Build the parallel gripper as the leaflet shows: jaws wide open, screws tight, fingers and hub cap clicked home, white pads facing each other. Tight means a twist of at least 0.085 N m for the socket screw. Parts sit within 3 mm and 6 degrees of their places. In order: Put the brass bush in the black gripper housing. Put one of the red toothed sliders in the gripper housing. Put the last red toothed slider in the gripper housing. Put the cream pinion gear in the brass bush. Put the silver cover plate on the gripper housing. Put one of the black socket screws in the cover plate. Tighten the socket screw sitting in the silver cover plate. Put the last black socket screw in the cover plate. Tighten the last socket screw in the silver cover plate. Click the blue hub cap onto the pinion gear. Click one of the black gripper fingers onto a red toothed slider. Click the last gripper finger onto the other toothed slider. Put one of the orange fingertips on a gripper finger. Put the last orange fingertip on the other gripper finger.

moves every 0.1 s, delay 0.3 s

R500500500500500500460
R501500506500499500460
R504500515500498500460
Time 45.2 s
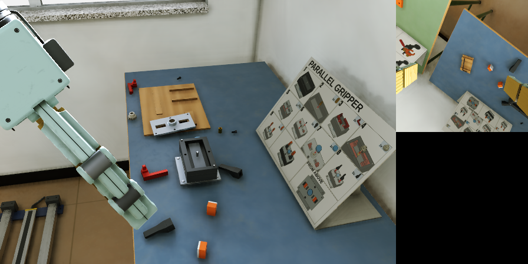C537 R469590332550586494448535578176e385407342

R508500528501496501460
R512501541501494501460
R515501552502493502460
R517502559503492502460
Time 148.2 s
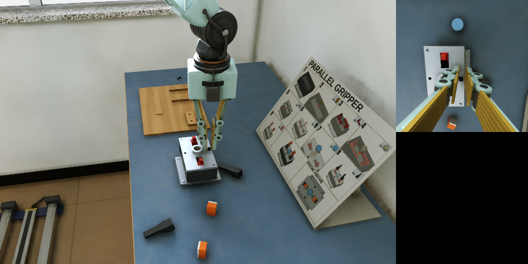C537 R505656443500600500599500515013e427494402

hold
hold
R501500500500508500500
R503500500500524500500
R504500500500535500500
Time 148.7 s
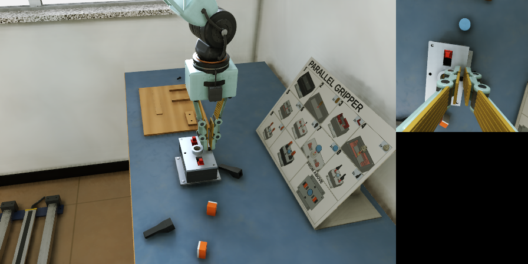C537 R505656443500600500598500519007e426493402

R504500499500538500500
R504500499500539499500
R503500498500539499500
R503500498500540499500
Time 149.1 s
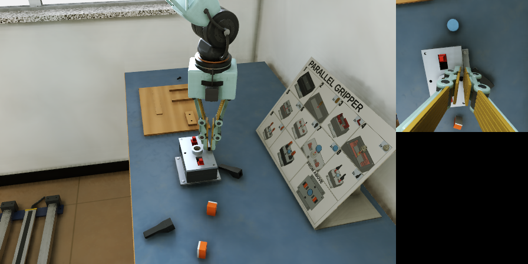C537 R506656443499600500598501479007e428495402

R503500497499541499500
R502500497499540500500
R502500496500540500500
R501500496500541500500
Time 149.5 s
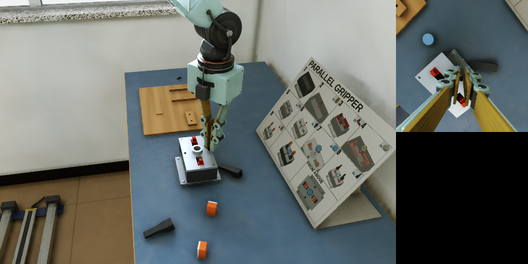C537 R508656442500600501567501426007e428495401

R501500496499541500500
R500500496499540500500
R499500496499540500500
R499501496500540500500
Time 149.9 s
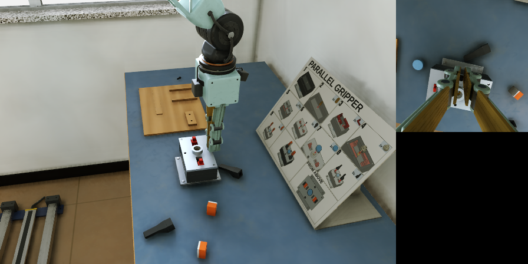C537 R509656440500600501510501401007e428494400

R498501496500539501500
R498501497500539501500
R497500497499539501500
R497500498499538500500
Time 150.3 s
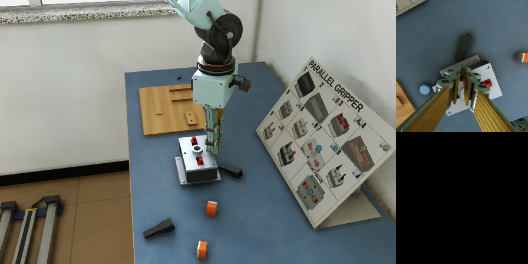C537 R508656439501600501450501413007e428494399

R496500498499538500500
R497501499500535501500
R498501500501521502500
hold
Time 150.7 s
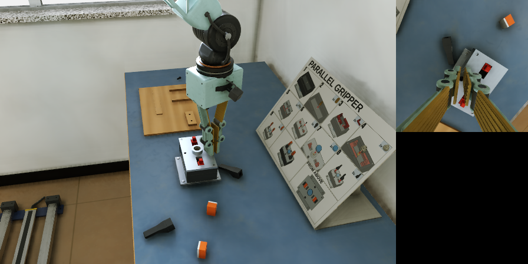C537 R507656437501600500410501457007e427492399

hold
R500500500499499499510
R500500500499500500505
R500501500500500500500
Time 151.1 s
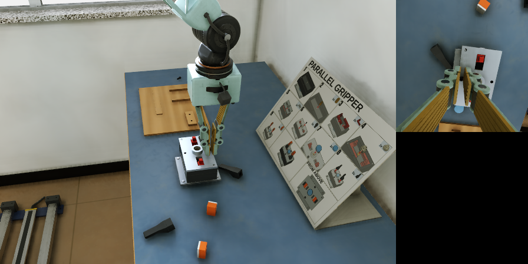C537 R506656437499600501402500482007e427493398

hold
hold
R501499501500489500500
R503499501500473500500
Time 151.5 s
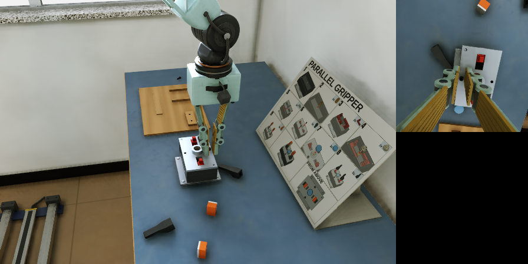C537 R506656437500600500402500481013e427493399

R504500501500464500500
R503501502500461500500
R503500503500461500500
R503500503500461500500
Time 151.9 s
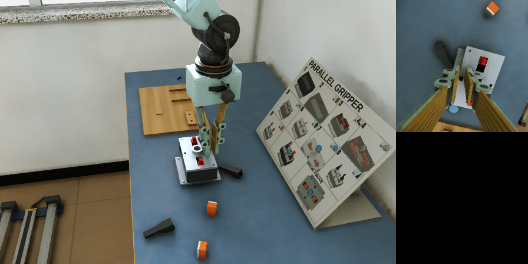C537 R507656437500600500410500456013e428493399

R502500503500461500500
R502500504500461500500
R501500504500460500500
R500501504500460500500
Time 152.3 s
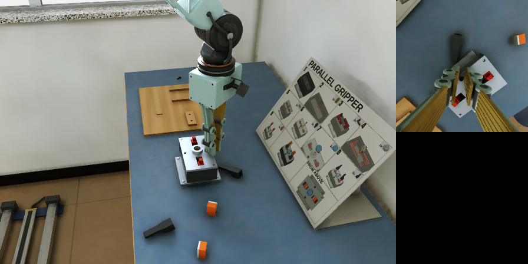C537 R508656439500600500452500412013e428494399

R499500504500460500500
R499500505500459500500
R499500504500459500500
R498500504500460500500
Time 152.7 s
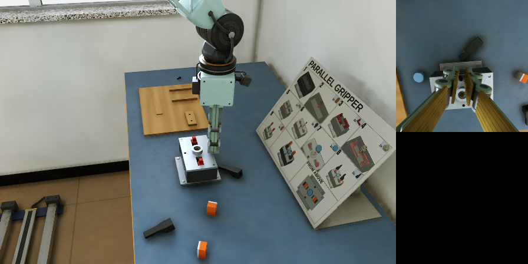C537 R509656440500600500512500401013e428495401

R497500503500460500500
R496500503500459500500
R496500502500460500500
R496500502501461500500
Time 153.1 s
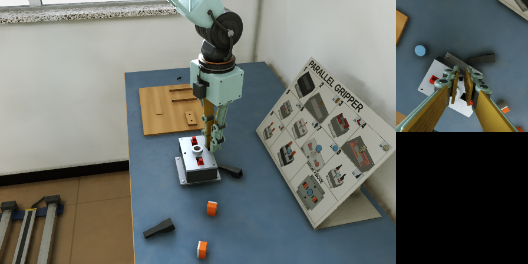C537 R508656442500600500569500427013e428495402

R497500501501461500500
R497500500500462500500
R497500500500468500487
R498500500500483500500
